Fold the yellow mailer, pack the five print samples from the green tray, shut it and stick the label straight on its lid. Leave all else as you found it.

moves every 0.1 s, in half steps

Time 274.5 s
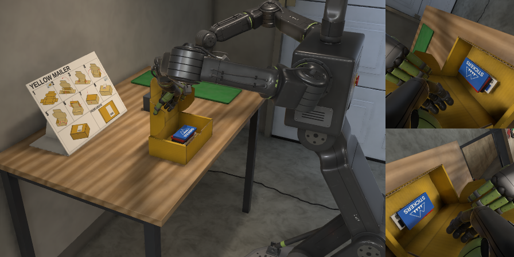C529 R492668629467590530467519408057t515509624i521581625m504581625r487581622l473581609e579601668 L472670589456589507447481418058t515493624i521420625m504419625r487419622l473417609e496594500

R506496498496502504500t500501500i500495500m500495500r500495500l500495500 L504496496506496500500i500505500m500505500r500505500l499504500
R506496498496502504500i500495500m500495500r500495500l500495500 L504498494506496498500i500505500m500505500r500505500l499504500
R506498500496504504500i500495500m500495500r500494500l500495500 L504498494506498498500m500505500r500505500l500504500
R506498500496504504500i500495500m500495500r500494500l500495500 L504498492506496498500i500504500m500505500r500505500l500505500
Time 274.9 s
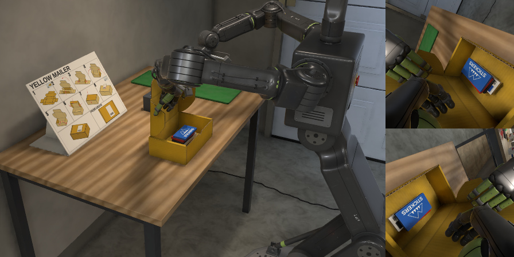C529 R493668629465590528464514408052t515508624i521575625m504575625r487575622l473576609e581601670 L472670589456589511448485416053t515494624i521426625m504425625r487425622l473421609e496595497

R506496500496502504500i500496500m500495500r500494500l499495500 L504496494506496500500i500504500m500505500r500505500l500505500
R506496500496502504500i500496500m500495500r500494500l499495500 L504496494506498500500i500504500m500505500r500505500l499505500
R506498500496504506500i500496500m500495500r500494500l499495500 L504496494506496498500i500504500m500505500r500505500l499505500
R506498500496504506500i500496500m500495500r500494500l499495500 L504498494506496498500i500504500m500505500r500506500l499505500
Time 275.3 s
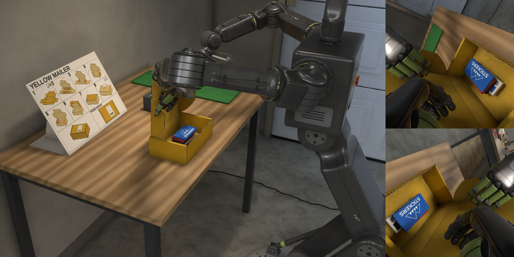C529 R493667629462589525462510408047t514508624i520570625m504569625r487567622l473571609e584602671 L473669588457589514450490414048t515494624i521430625m504432625r487431622l473427609e496595494

R508498500496502504500i501496500m500495500r500494500l499495500 L504498494506496498500i500504500m500505500r500506500l499505500
R506498500494504504500i501496500m500495500r500494500l499495500 L504498494506496498500i500504500m500505500r500506500l500505500
R506498500494504504500i500496500m500495500r500494500l499495500 L502498494506496500500i500504500m500505500r500506500l500505500
R506498498496502504500i500496500m500495500r500494500l499495500 L504498494506498500500i500504500m500505500r500506500l500505500
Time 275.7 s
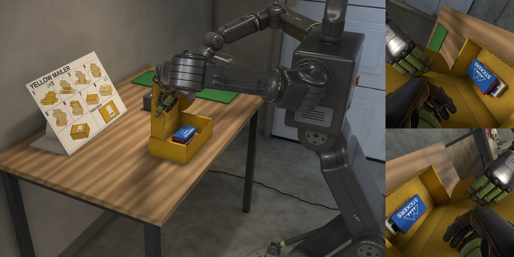C529 R494667630460589523460505409041t514508624i521565625m504562626r487560622l473565609e586603673 L473669587457589517453494412042t514494624i521435625m504438625r487439622l473433609e497596491

R506496498496502504500i500496500m500494500r500494499l499495500 L504496494506498498500i500504500m500505500r500506500l499505500e503498490
R506496500496504504500i500495500m500494500r500494499l499495500 L504496494506496498500i500504500m500505500r500506500l499505500e503498490
R506496500496504506500i500495500m500494500r500495500l499495500 L504496494506496498500i500504500m500505500r500506500l499505500
R506498500496504506500i500495500m500494499l500495500 L504498494506496498500i500504500m500505500l500505500
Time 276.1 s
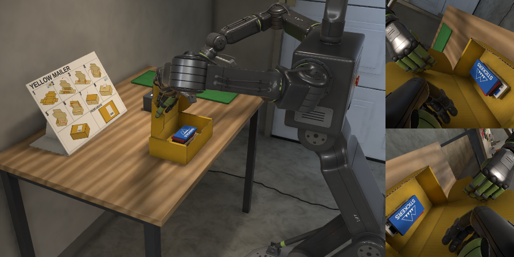C529 R495667630458588521458501409034t514508624i521559625m504555626r487552621l473559609e589604674 L474669586458588520454499411036t514493624i521440625m504444625r487446622l473439609e497596488

R506498500494504504500i500495500l500495500 L504498494506496500500i500505500m500505500l500505500
R506498500494502504500i500495500m500497500l500496500 L504496494506496500500i500505500l500505500
R506498500496502504500i500495500 L504496494506498498500i500505500l500505500
R506498498496502504500t501512500i500499499m500501500r500497500l499496500 L504498496506498498500i500505500
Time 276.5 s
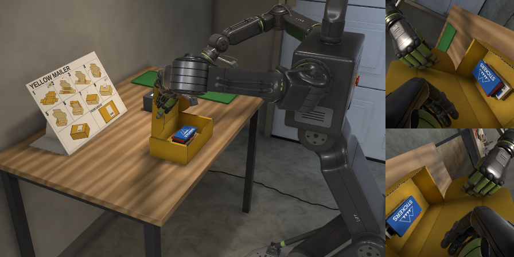C529 R496667630455588518456496410029t514508624i521553626m504551625r487551622l473553609e591606675 L474669585458588523456503410031t514493624i521446625m504449625r487449622l473445609e498596486

Rt501518499i499497498m500499499 L502498498t501485499i500502499m500502499r500504500l500505500
Rt502524497i499495497m500497498 L502498498t501478498i499504497m501503498
Rt502520497i499494498 Lt501477498i499504497m501504498
Rt501518496i500492498m500494498r500499500l500498500 Lt501483498i499504498
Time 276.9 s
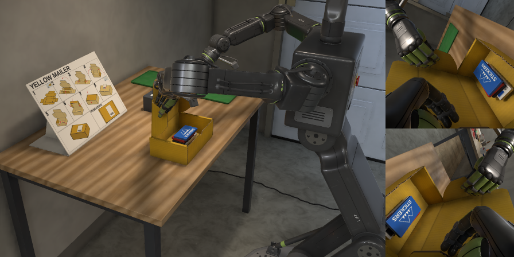C529 R496667630455588517456495411006t516527623i520548623m504548624r487548622l473550609e592606676 L474669585458587524457505410011t515478623i520451623m504452624r487452622l473450609e498597485

Ri500493499m500494499 Lt501488498
Rt501511498i500494499m500495500l500499500 Lt501487497i500505499m500505499r500501500l500501500
R506500496502500504500t501512498i499493498 L506500498502500504500t501488497i500507499
R512506495505500510500t500508499i499496499m500499500 L512506495505500510500i500507499m500504500e502490500
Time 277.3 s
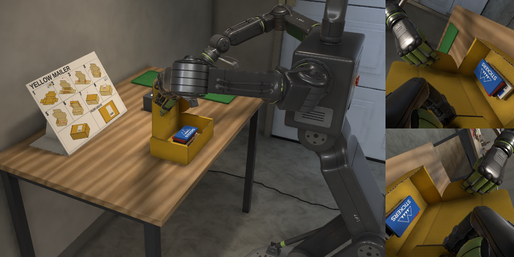C529 R496667630454587518456495410000t516531623i521544624m504544624r487547622l473549609e592606676 L474669584457587525457505410000t516469623i520455623m504455623r487453622l473451609e498596485

R512506495t501509498i499495498m501499499 L510506495t501489497i499507498e502490498
Rt501511497i500494498m501498499 L504502496502500504500t501488497e500500502
Rt502514496i500494497 Lt501486497
R500500498500500500500
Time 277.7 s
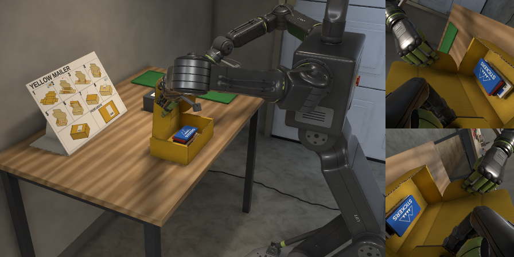C529 R498668629451585519456495410000t515530624i521544623m505544624r487547622l473549609e593605676 L475669584453584527457505410000t516470623i519456623m504456624r487453622l473451609e498595484

Rt502516495
R502500498m500497498
R502498498 L502498500
Rt502514496i499493497
hold
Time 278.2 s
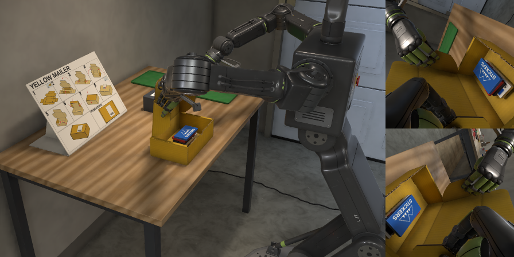C529 R497668629451585519456495410000t516531623i522545624m504545624r487547622l473549609e593605676 L475669584453584527457505410000t516469624i519456623m504456624r487453622l473451609e498595484

hold
hold
hold
R508506494504500508500 L508506494504500506500e500502496
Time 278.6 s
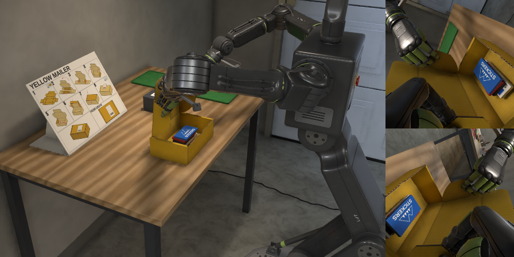C529 R497668629450584520456495410000t516531624i523544623m504545624r487547622l473549609e593605676 L475669584453584527457505410000t516469624i519456623m504456624r487453622l473451609e498594484

R517512491505500514500 L517514491507500512500e501522480
R523516489507500518500 L524520491511502515500e500564462
R523520485507498520500 L524522491513502517500
R523524485507498524500 L523526489513502521500
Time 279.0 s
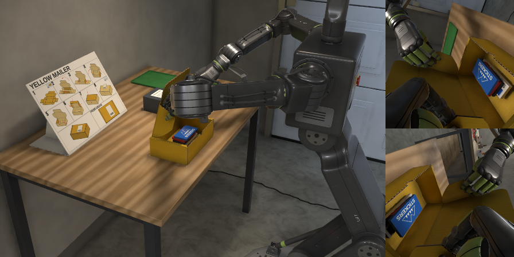C529 R502671627438575524457494410000t516531624i523544624m504544624r487547622l473549609e598611678 L480673582444575534455507411000t515469623i519456623m504456624r487453622l473451609e499606477

R527530485509498528500t502515496i497493497 L525532487515502525500
R529532487510498531500 L525534487519502527500
R527534487512498531500 L523536487519502527500
R523536489512498531500 L521538487517500527500
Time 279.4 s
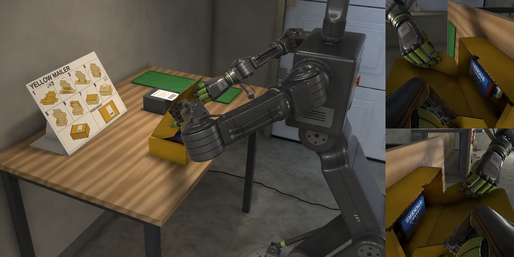C529 R507677625423558529460493409000t516531624i521544623m504544624r487547622l473549609e609631678 L485679580431558543452508413000t515469623i519456624m504456624r487453622l473451609e505629467

R521538489510498531500 L519540489517500529500
R519540491512498531500 L517542489517502529500
R517540491512496531500 L515542491517502529500
R514538493513496529500 L511540491517502527500
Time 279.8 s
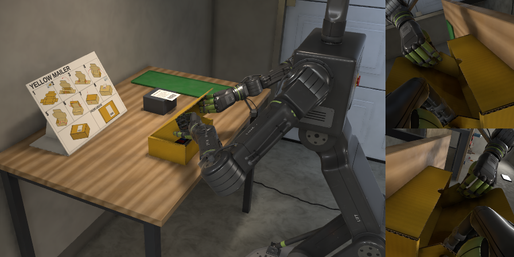C529 R510685623412536531464493407000t516531624i521544624m504544624r487547622l473549609e621650672 L488687578422536551448507415000t515469623i519456624m504456624r487453622l473451609e518649461

R510536495511498527500 L508538492513502523500
R508528496507500518500t504515495l499500500 L506530492507500516500i500508497m500503498l498499500
L504516496504500508500
R502504500l497501500
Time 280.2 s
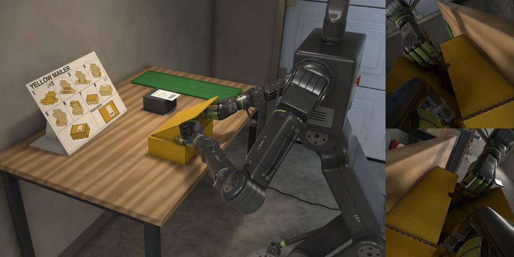C529 R511689623409525532465493406000t516531624i521544624m504545624r487547622l474549609e629663663 L489691577419525553447506416000t514469624i519456623m504455624r487453622l473451609e531662460

hold
hold
hold
Rt502508498i500496498m500498499l498500500 Lt502493498i500503499m501502499
Rt501500500i500501500m500499500l500499500 Lt500499500i500499500m500501500l500499500
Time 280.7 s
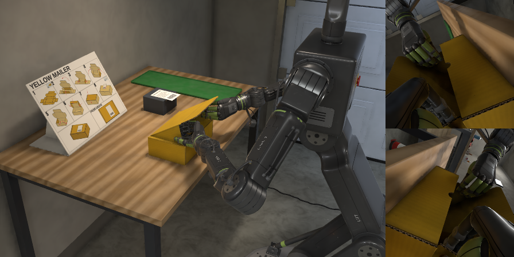C529 R511689623409525532465494406000t515531624i521544623m504545624r487547622l474549609e630663663 L489691577419525553447506416000t514470624i519456623m504455624r487453622l473451609e531663460

Rt500498500i500502501m500502500r500502500l499502500 L500500500t500502500i500498501m500498500r500498500l500498500
Rt500497500i500505502m500505500r500505500l500504500 Lt500504500i499492502m499495500r500495500l501498499
Rt501493500i500516502m500511500r499519502l499514500 Lt501508500i499484502m500488500r500488500l499486500
Rt501493500i500519502m500517502r500514500l499516501 Li500483502m500484501r500485500l499488501
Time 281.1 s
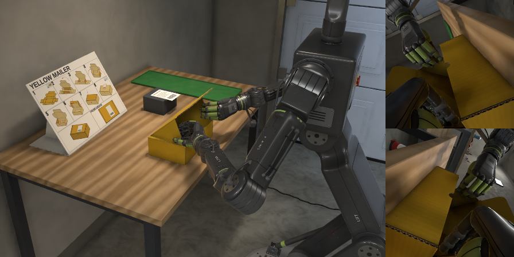C529 R511690623409526532465493406006t515526624i521547624m504548624r487551622l474552609e629663663 L489692577419526553447506416007t514474624i519453624m504452624r487450622l474449608e531663460

Rt501494500m500513501r501510500l499511500 Lt502505500i502486500l499491500
Rt500501500i500508500m500509501r501503499l500506500 Lt501498500m500492501r500493500l499493500
Rt499507500l500502500 Lt500493500m500496500
Rt499509500r500501499 Lt500491500
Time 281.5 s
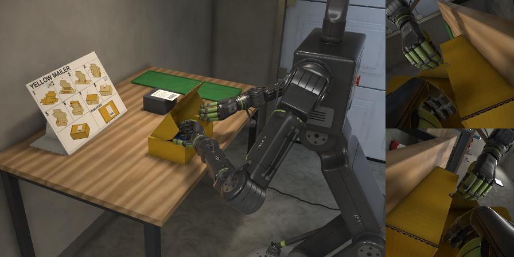C529 R511690623409526532465493406027t516521624i521564626m504563625r487564622l473566609e629663663 L489692577419526553447506416026t515478624i520437625m504437625r487436622l473435609e531663460

Ll500499500
hold
hold
R514494495496500496500t500494500i500507500m500507500r500507500l500507500 L521490487499500490500t500507500i500493500m500493500r500493500l500493500
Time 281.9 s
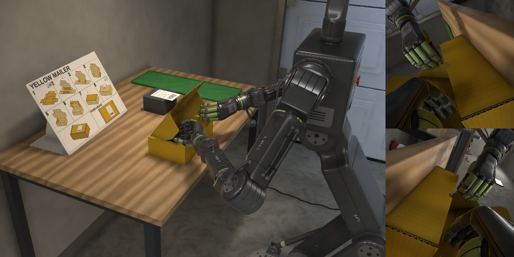C529 R511690623409526532465493406020t515529624i521564625m504564625r487565621l473567609e629663663 L489692577419526553447506416020t515471624i521436625m504436625r487436622l472433609e531663460

R527488489492502492500t500485500i500515500m500515500r500515500l500513500 L539482474495502480500t500519500i500481500m500481500r500482500l499482500
R535484488491502487500r500512500l500513500 L546478466493502474500t500520500i500480500m500481500l499481500
R539484488491502485500r500508500l500509500 L540480464494498470500m500487500r500488500l501488500
R539484490489504483500e503458528 L518484465498494468500r500493500l501496500
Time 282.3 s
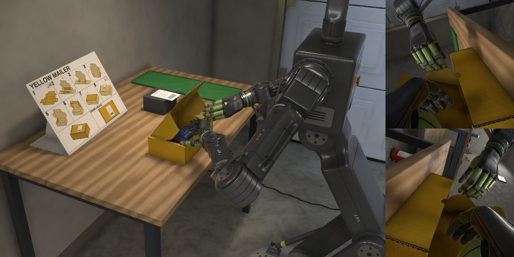C529 R518687620412535531463491407048t515515624i521578625m504579625r487578621l473581609e631656668 L498688570426543551449513415058t515490624i521416625m504416625r487418622l472413609e526650453

R534486494485504483500e503460524 L498486468502490468500l501499500
R526488503485504485500 L488488467504488468500
R519490513485504487500 L486488467506488468500
R515490519483506487500 L484488469506486468500
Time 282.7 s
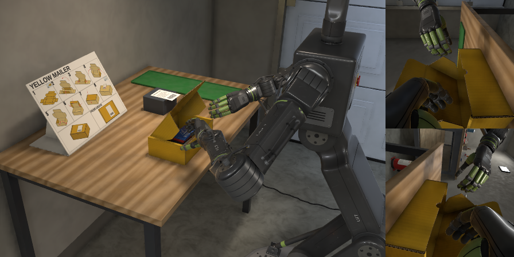C529 R524686621418549529459484410050t515514624i521579625m504579625r487580621l473582609e633648672 L496687563434559546461526412062t515492624i521415625m504415625r487414622l473413609e526642448

R513490519483506487500 L484488469504486468500
R511490521483506487500 L484488467504488468500
R513492521483506487500 L484490467504488468500
R513492521483506487500 L484488469504486468500
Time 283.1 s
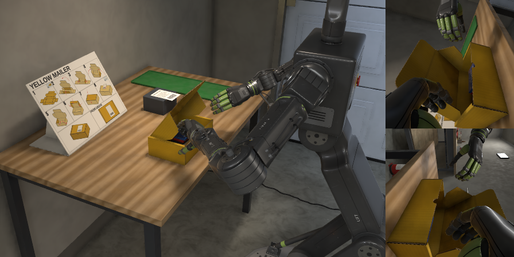C529 R527684625425561526452477415050t515514624i521579625m504579625r487580621l473582609e635641675 L492685556446573542479537409062t515492624i521415625m504415625r487414622l473413609e526634444

R513492521483506487500 L483482473504486470500
R513490521483508487500 L483464483503484472500
R513490521483508489500 L480446497503482474500
R513492519483506489500 L479428513503480480500
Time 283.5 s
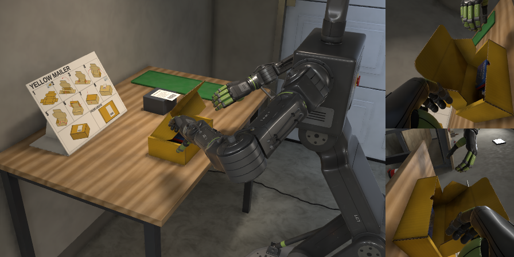C529 R530683630432570520446470422050t515514624i521579625m504579625r487580621l473582609e637635677 L488678552458582538499542409062t515492624i521415625m504415625r487414622l473413609e525625442

R513494521483506487500 L479416525503478484500
R511492521483504487500 L480412531503478486500
R513496521485502487500 L480416531503478486500
R511498519485500489500 L486436533501480486500e462494536
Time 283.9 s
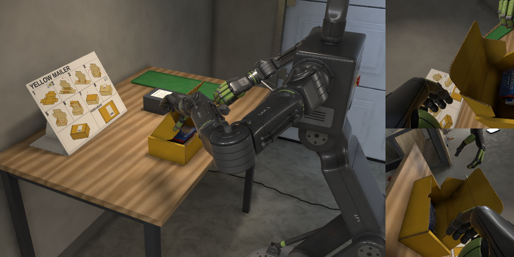C529 R533682634440579513440466428050t515514624i521579625m504579625r487580621l473582609e638627678 L483660558462586533520543412062t515492624i521415625m504415625r487414622l473412609e520622446

R507502514484498491500 L490456538499480486500
R505504514486496493500 L494468538497480486500
R503504510488494495500 L498480534497484488500
R501506510492494498500 L500488530497486490500
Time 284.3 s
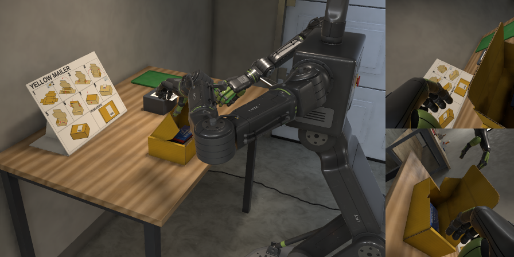C529 R534683637443582502440461430050t515514624i521579625m504579625r487580621l473582609e635618680 L481653566467591526537538415062t515492624i521415625m504415625r487414622l473412609e510622456

R501506510492494498500 L503490526497486490500
R502510508490492497500 L502490532497484488500
R501514510488488499500 L502490544495480482500
R501520510486486497500 L501490554493476478500
